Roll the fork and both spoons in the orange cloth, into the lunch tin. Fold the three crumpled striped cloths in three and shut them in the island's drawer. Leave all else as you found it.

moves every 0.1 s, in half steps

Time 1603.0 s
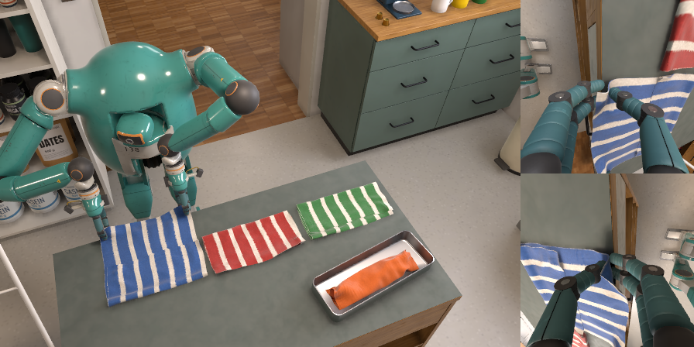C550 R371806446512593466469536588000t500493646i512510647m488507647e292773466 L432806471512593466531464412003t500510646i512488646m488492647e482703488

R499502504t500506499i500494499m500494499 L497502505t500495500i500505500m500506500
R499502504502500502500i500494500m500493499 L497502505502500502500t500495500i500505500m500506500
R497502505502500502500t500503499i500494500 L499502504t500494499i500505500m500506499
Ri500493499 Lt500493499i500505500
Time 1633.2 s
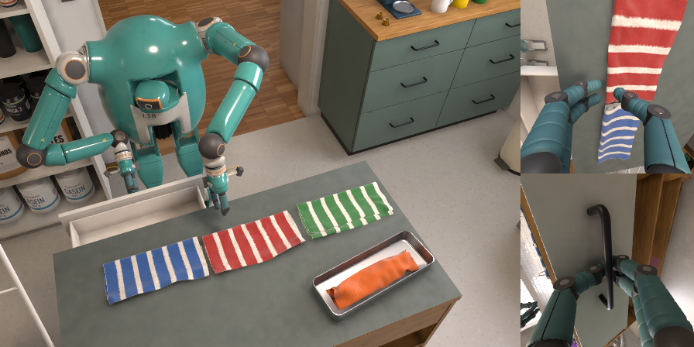C550 R379835504530553421481585550000t500496642i512501644m488500644e301784511 L464786458507598484538482409017t500518645i512484647m488484647e489706533

R497498515
R496498513
R496498513
R496498513
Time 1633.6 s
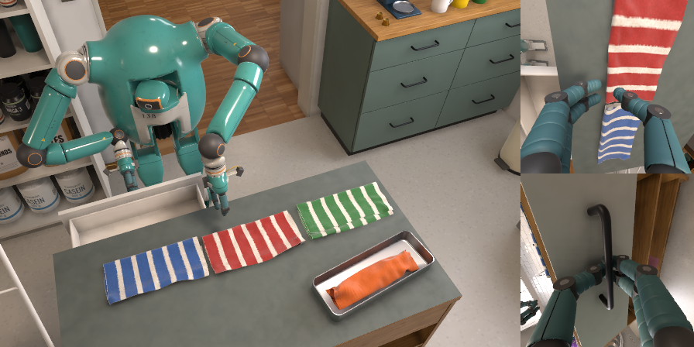C550 R378835506530553421481585550000t500497642i512501644m488500644e300785512 L464786458507598484538483409017t500518645i512484647m488484647e489706533

R496498513
R496498513
R496498513
R496498513
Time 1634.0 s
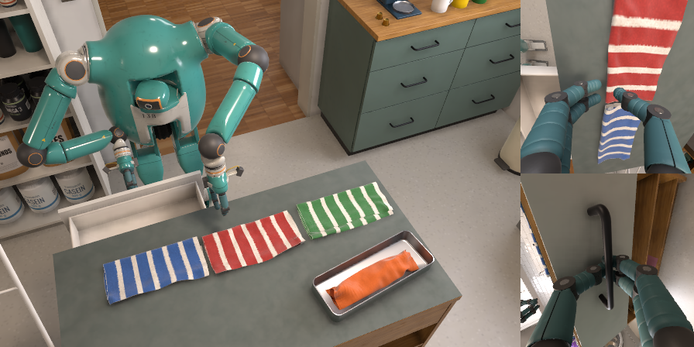C550 R377835509530553421481585550000t500497642i512501644m488500644e300786514 L464786458507598484538482409017t500518645i512484647m488484647e489706533

R496498513
R498498511
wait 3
R498500502
hold
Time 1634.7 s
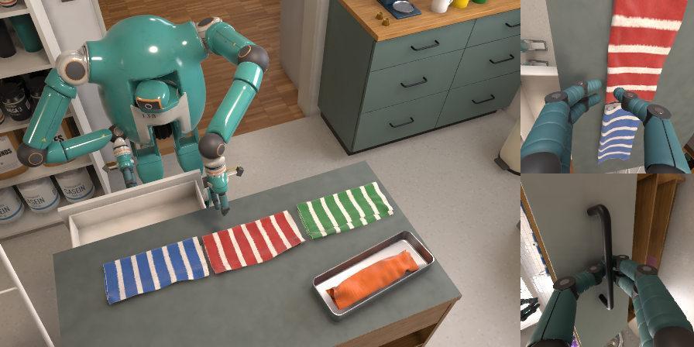C550 R377835510530553421481585550000t500497642i512501644m488500644e300786515 L464786458507598484538482409017t500518645i512484647m488484647e489706533

R496498501 B500501500
B500503500
R494498499 B500504500
R492498500 B500504500
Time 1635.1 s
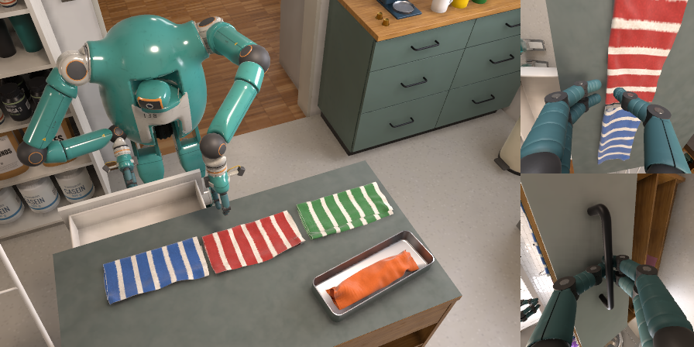C550 R377835510530553421481585550000t500497642i512501644m488500644e300786515 L466786458507598484538483409017t500518645i512484647m488484647e490706533

R492498500 B500504500
R489500498 B500505500
R489498498 B500506500
R487498498 B500506500
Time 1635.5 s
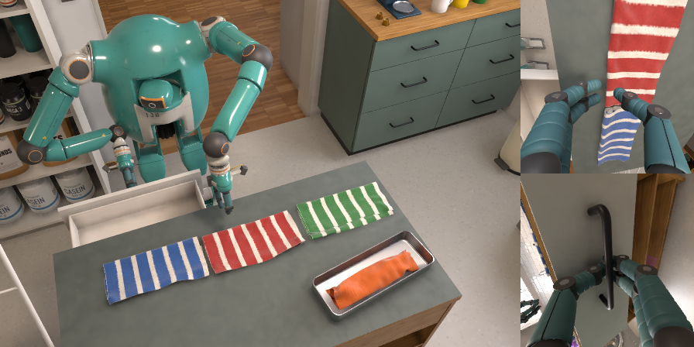C550 R377835510530553421481585550000t500497642i512501644m488500644e300784515 L468786459507598484538482409017t500518645i512484647m488484647e492706534

R487500496 B501507500
R485498497 B501508500
R483498495 B500509500
R483498495 B500509500
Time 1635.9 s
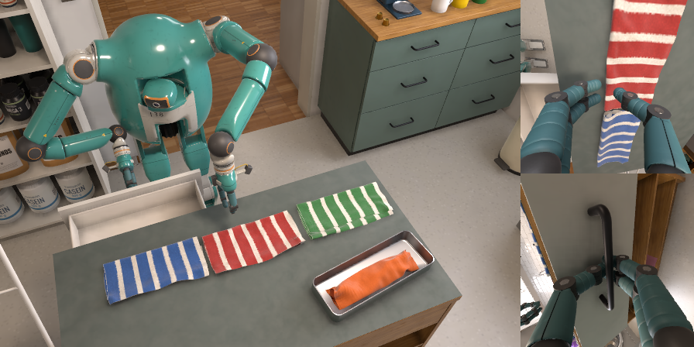C550 R377835510530553421481585550000t500497642i512501644m488500644e300781516 L471786460507598484538483409017t500518645i512484647m488484647e495706535

R481498496 B500510499
R480500494 B500510499
R478500494 B500511500
R476498494 B500512500
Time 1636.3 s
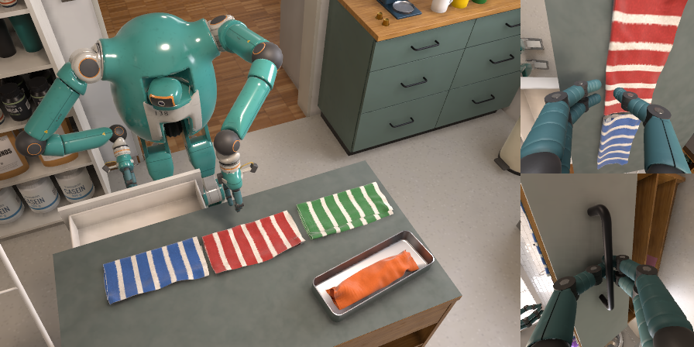C550 R376835510530553421481585550000t500497642i512501644m488500644e300778518 L475786461507598484538482409017t500518645i512484647m488484647e499706536

R476498494 B500512500
R476500494 B500512500
R474500493e485476495 B501513500
R472498493 B501514500
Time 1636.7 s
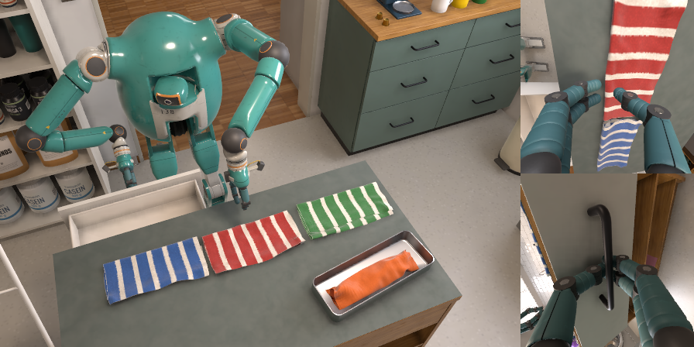C550 R376835510530553421481585550000t500497642i512501644m488500644e302773519 L480786463507598484538482409017t500518645i512484647m488484647e504706538

R474498491 B500514500
R472498491 B500514500
R470500492 B500515500
R470500492i500486493 B500516500
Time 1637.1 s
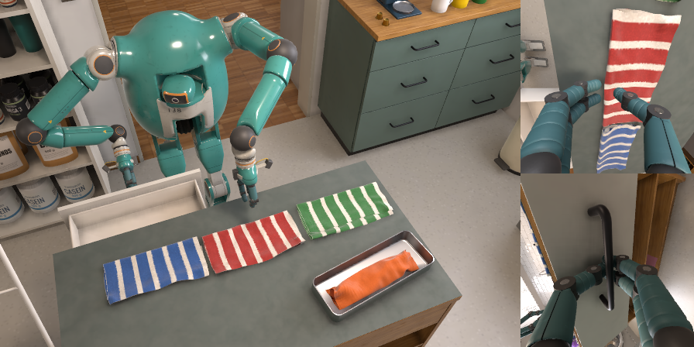C550 R376835510530553421482585550000t500497642i512501644m488500644e304767522 L486786465507598484538482409017t500518645i512484647m488484647e510706540

R470498492 B500516499
R470498492 B501516499
R468500492 B501516500
R468500490 B500516500
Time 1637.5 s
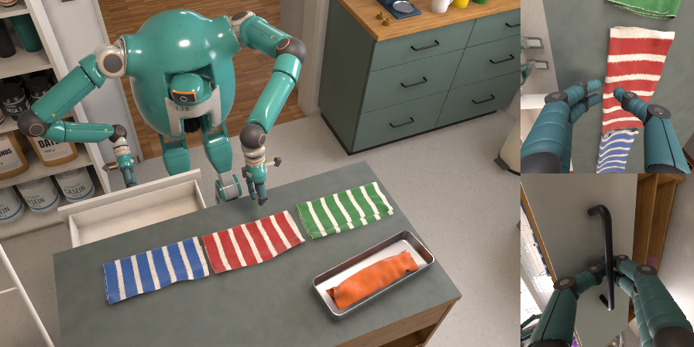C550 R376835510530553421481585550000t500497642i512501644m488500644e306761525 L493786467507598484538483409017t500518645i512484647m488484647e517706542

R469498490 B500516500
R468498490 B500517500
R466500490 B500518500
R468498490e490472502 B501517500
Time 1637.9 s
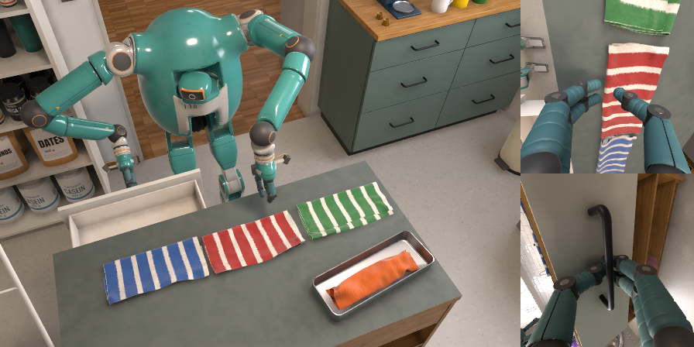C550 R376835510530553421481585550000t500497642i512501644m488500644e310755529 L500786470507598484538482409017t500518645i512484647m488484647e524706545

R468498492 B501517500
R468498490m500485492 B500517499
R468498490 B500518499
R466498490 B500518500
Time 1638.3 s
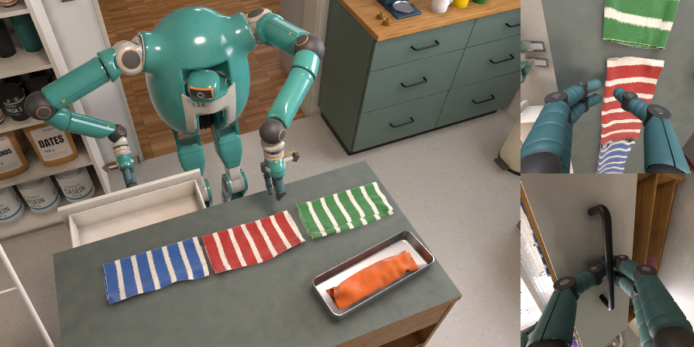C550 R376835510530553421481585550000t500497642i512501644m488500644e314749533 L507786473507598484538482409017t500518645i512484647m488484647e531706547

R466498490 B500517500
R468500490 B501517500
R466500492 B501517500
R466498492 B500517500
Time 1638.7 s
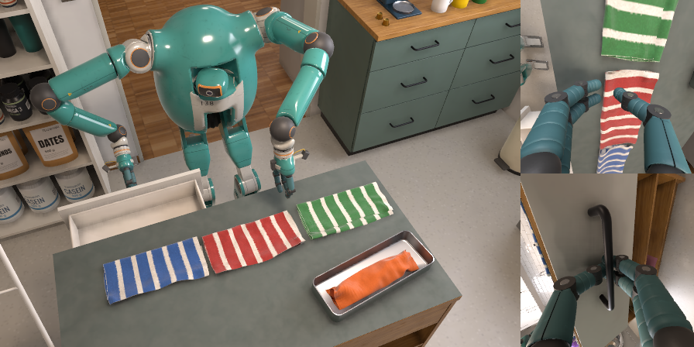C550 R376835510530553421481585550000t500497642i512501644m488500644e320744537 L514786475507598484538482409017t500518645i512484647m488484647e538706549

R468498490t500518489 B500517500
R468498490 B500517499
R468498492 B500517499
R468498492 B501517500
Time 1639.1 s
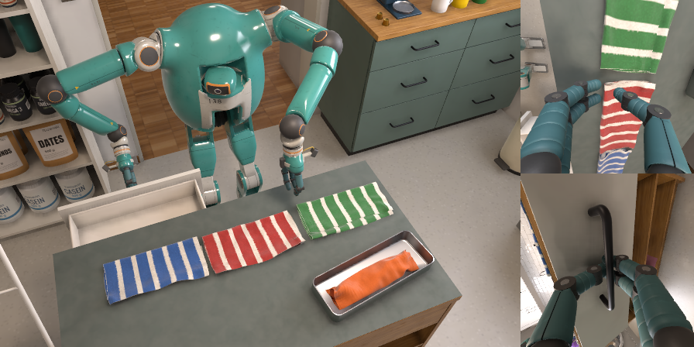C550 R376835511530553421481585550000t500497642i512501644m488500644e325739542 L521786477507598484538483409017t500518645i512484647m488484647e545706552

R468498492 B501516500
R470498492 B500516500
R472498491 B500515500
R472498491 B500515500
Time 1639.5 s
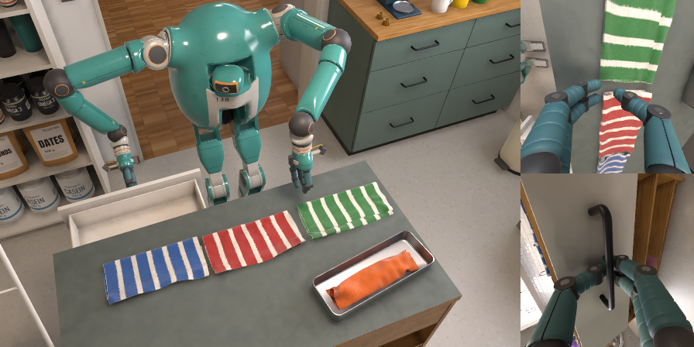C550 R376835511530553421481585550000t500497642i512501644m488500644e331736545 L528786480507598484538482409017t500518645i512484647m488484647e552706554

R472498491 B500515500
R472498493 B500515500
R474498493 B501514500
R474498493 B501513499
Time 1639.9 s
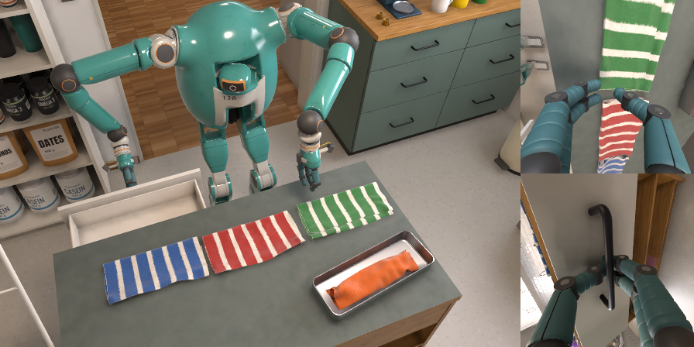C550 R376835511530553421481585550000t500498642i512501644m488500644e336733548 L534786482507598484538482409017t500518645i512484647m488484647e558706556

R476498492 B500513499
R476498494 B500513500
R476498494 B500512500
R478498494 B500511500
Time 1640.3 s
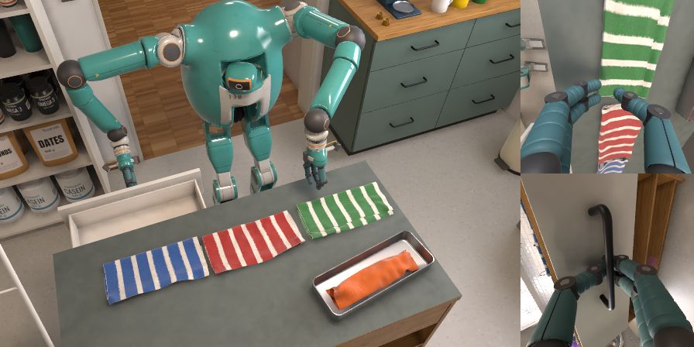C550 R376835511530553421482585550000t500498642i512501644m488500645e341732551 L539786483507598484538482409017t500518645i512484647m488484647e563706558

R479498496 B500511500
R481498496 B500511500
R481498496e503496495 B501510500
R483498497 B501509500
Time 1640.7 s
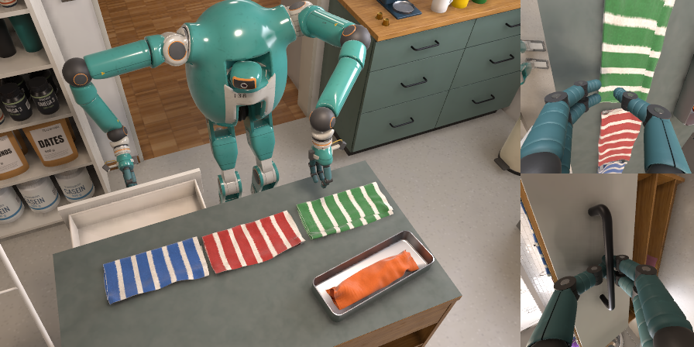C550 R376835511530553421481585550000t500498642i512501644m488500645e345731552 L543786485507598484538482409017t500518645i512484647m488484647e567706559

R485498497m500484491 B500508500
R485498497i500486492 B500507500
R487498498 B500507500
R487498498 B500507500
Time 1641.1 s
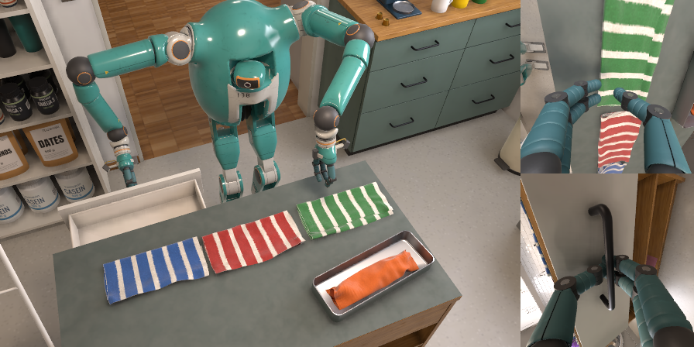C550 R377835511530553421482585550000t500498642i512501644m488500644e348730554 L546786486507598484538482409017t500518645i512484647m488484647e570706560

R489498498 B500506500
R492498500 B500505500
R492498500 B500504500
R494498499 B500503500
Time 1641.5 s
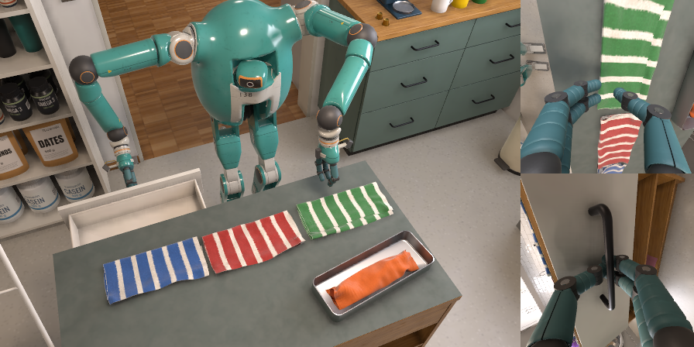C550 R377835511530553421481585550000t500498642i512501644m488500644e350730555 L548786486507598484538482409017t500518645i512484647m488484647e573706561

R496498501 B500503500
R496498501
B500501500
hold
hold
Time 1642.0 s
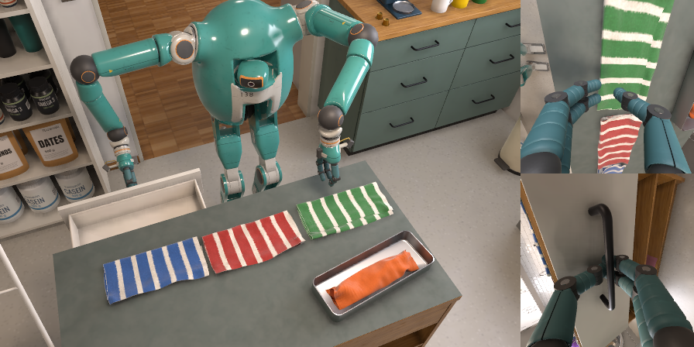C550 R377835511530553421482585550000t500498642i512501644m488500644e351730555 L548786487507598484538482409017t500518645i512484647m488484647e573706562

hold
R500500502
R497500507
R496498511
R494498513
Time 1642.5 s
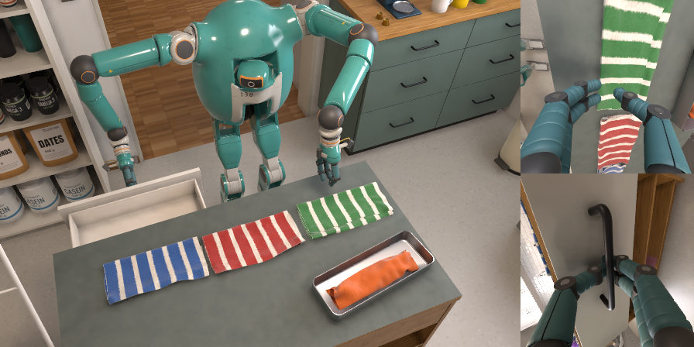C550 R376835512530553421482585550000t500498642i512501644m488500644e351730555 L548786487507598484538483409017t500518645i512484647m488484647e573706561

R495500515
R495500515
R494498513
R496498513
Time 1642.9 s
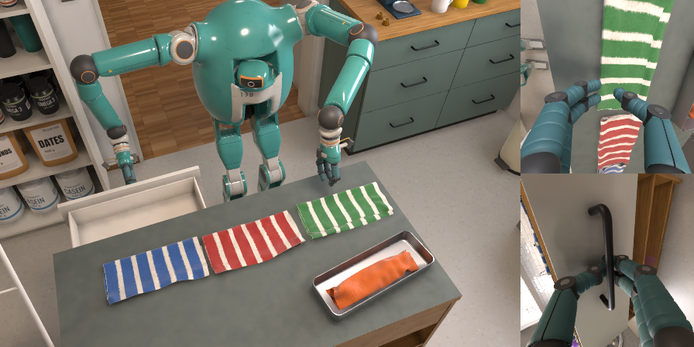C550 R375835514530553421481585550000t500498642i512501644m488500644e351730556 L548786487507598484538483409017t500518645i512484647m488484647e573706561

R496498513
R495498515
R495498515
R494498513
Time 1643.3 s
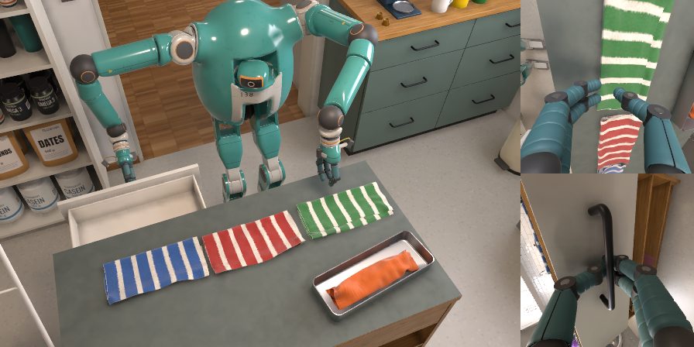C550 R374835517530553421481585550000t500498642i512501644m488500644e351730556 L548786487507598484538483409017t500518645i512484647m488484647e573706561

R496498513
R496498513
R495498515
R495498515
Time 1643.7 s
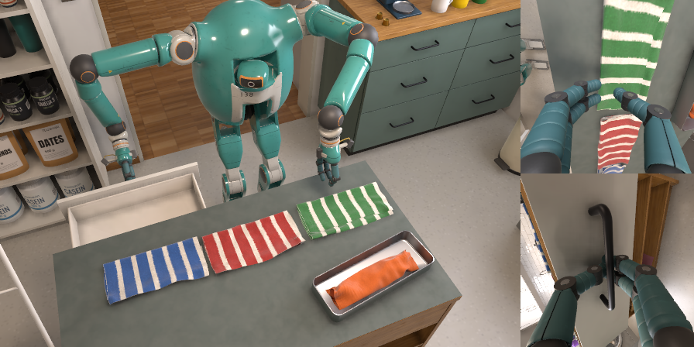C550 R373835519530553421481585550000t500498642i512501644m488500644e350730557 L548786487507598484538483409017t500518645i512484647m488484647e573706561

R495498515
R496498513
R496500513
R494500513
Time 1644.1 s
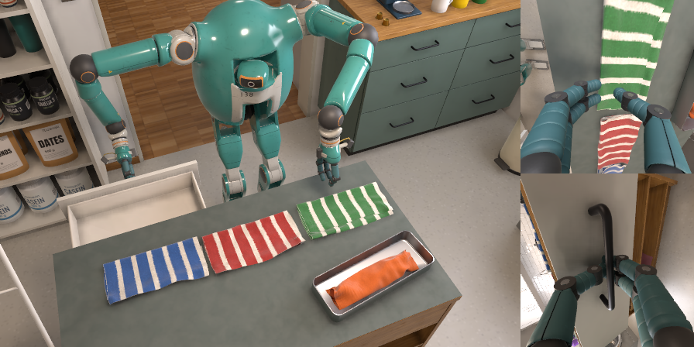C550 R373835521530553421482585550000t500498642i512501644m488500644e350730557 L548786487507598484538482409017t500518645i512484647m488484647e573706561

R495498515
R495498515
R495498515
R496498513
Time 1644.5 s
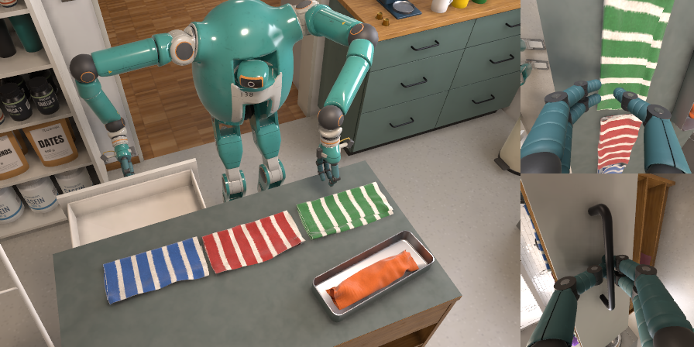C550 R372835523530553421482585550000t500498642i512501644m488500644e350731558 L548786487507598484538483409017t500518645i512484647m488484647e573706562

R496498513
R496498513
R495498515
R495498515
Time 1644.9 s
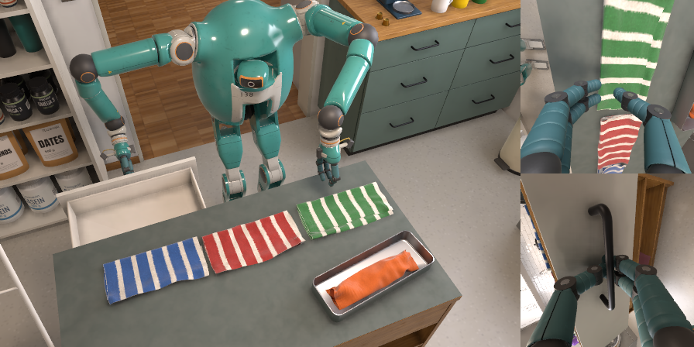C550 R371835526530553421482585550000t500498642i512501644m488500644e350731558 L548786487507598484538483409017t500518645i512484647m488484647e573706561

R494498513
R496498513
R496498513
R495498515
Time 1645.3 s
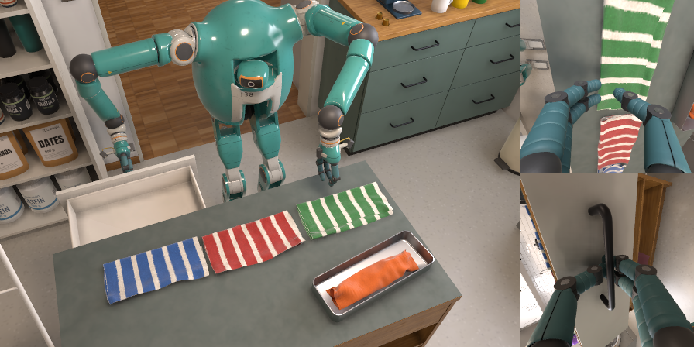C550 R370835528530553421482585550000t500498642i512501644m488500644e349731559 L548786487507598484538483409017t500518645i512484647m488484647e573706561

R495498515
R496498513
R496498513
R496498511
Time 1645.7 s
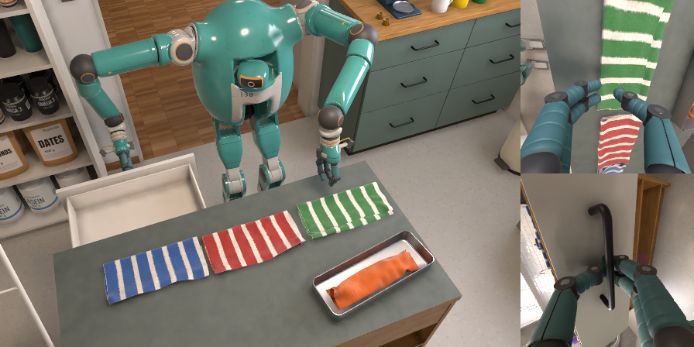C550 R369835530530553421482585550000t500498642i512501644m488500644e349732559 L548786487507598484538483409017t500518645i512484647m488484647e573706561

R498498509
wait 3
Rt500507496i500495497m500495497
Rt500496502i500504501m500505501
Rt500487503i500512502m500513502
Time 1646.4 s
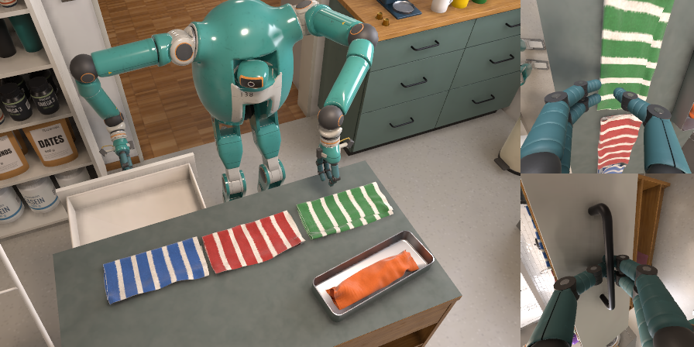C550 R369835531530553421482585550000t500496643i512502645m488502645e349732559 L548786487507598484538482409017t500518645i512484647m488484647e573706561

Rt500482503i500517502m500518502
Rt500485502
Ri500510501
Rm500504500
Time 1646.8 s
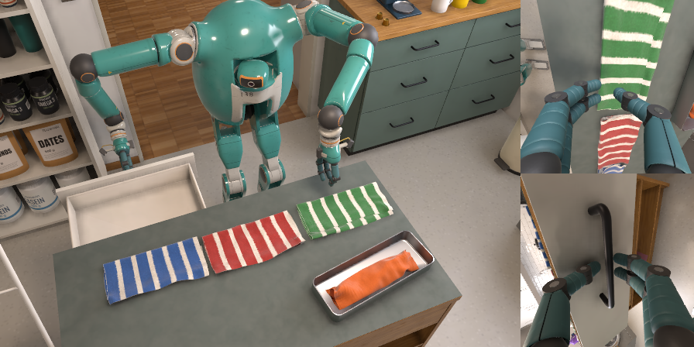C550 R369835531530553421482585550019t500482645i512518647m488518647e349731559 L548786487507598484538482409017t500518645i512484647m488484647e573706561

Rt500496501
hold
Rt500495501
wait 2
R496494509t500495502
R492488520t500494502
